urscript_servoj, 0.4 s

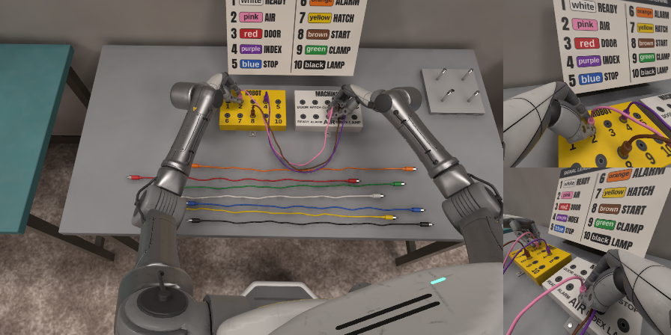R joints 38 29 -35 71 74 -48 10, 728 -134 64, -18 55 -81, 95 32 1, 1, tips 16 37 135, 17 60 136, 7 49 67, -11 47 60. L joints 36 20 -19 65 50 -48 23, 781 169 64, 0 -59 -81, -100 0 0, 0, tips 17 -39 135, 17 -62 136, 7 -49 67, -11 -47 60. Torso joints 892. Base. Camera 107 113 1040, 40 1 -92, 2 -100 0
servoj([0.6689, 0.5116, -0.6022, 1.2321, 1.2873, -0.8315, 0.1751]) # right
rq_move(253) # right
set_thumb([0.016, 0.037, 0.135]) # right
set_index([0.017, 0.060, 0.136]) # right
set_middle([0.007, 0.049, 0.067]) # right
set_ring([-0.011, 0.047, 0.060]) # right
servoj([0.6320, 0.3501, -0.3349, 1.1373, 0.8812, -0.8366, 0.4042]) # left
rq_move(254) # left
set_thumb([0.017, -0.039, 0.135]) # left
set_index([0.017, -0.062, 0.136]) # left
set_middle([0.007, -0.049, 0.067]) # left
set_ring([-0.011, -0.047, 0.060]) # left
set_torso([0.892])
set_base([0.000, 0.000, 0.0000])

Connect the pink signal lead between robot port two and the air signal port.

servoj([0.6676, 0.5109, -0.6024, 1.2288, 1.2926, -0.8361, 0.1739]) # right
rq_move(255) # right
set_thumb([0.020, 0.068, 0.122]) # right
set_index([0.023, 0.032, 0.122]) # right
set_middle([0.007, 0.048, 0.068]) # right
set_ring([-0.011, 0.046, 0.060]) # right
servoj([0.6339, 0.3474, -0.3376, 1.1311, 0.8776, -0.8391, 0.4070]) # left
rq_move(255) # left
set_thumb([0.022, -0.068, 0.122]) # left
set_index([0.023, -0.033, 0.122]) # left
set_middle([0.007, -0.049, 0.068]) # left
set_ring([-0.011, -0.046, 0.060]) # left
set_torso([0.891])
set_base([0.000, 0.000, 0.0001])
